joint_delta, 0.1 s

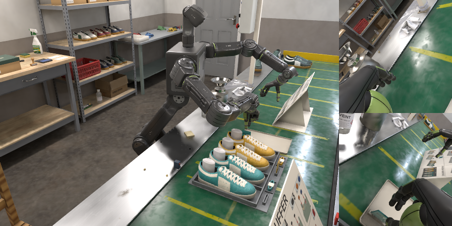R joints 64 45 -84 114 77 -51 -16, 381 -65 107, 0 -2 -100, 16 99 -2, 20, tips 15 29 124, 24 64 125, 6 64 125, -10 40 66, -22 39 60. L joints 95 23 -126 56 107 -102 165, 517 306 142, -3 -2 -100, 76 -65 -1, 94, tips 15 7 124, 21 -101 126, 4 -101 125, -13 -102 121, -28 -99 105. Torso joints 428. Base. Camera 356 -1493 837, -26 87 -43, 96 28 -1

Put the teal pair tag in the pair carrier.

R498499500501496502504499t500500500i499500500m499500499r500500500l500500500 L500500500500500500500501t500500500i500500500m500499500r500500501 B500500500
